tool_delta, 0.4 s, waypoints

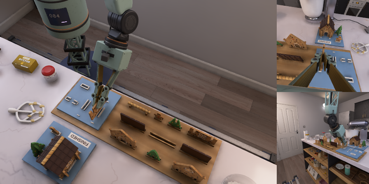R -166 800 477, -32 75 -58, -88 0 48, 7. Base. Camera 892, 0 84 55, 100 0 0

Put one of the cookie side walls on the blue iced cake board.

R502496501500500500501 B500500500
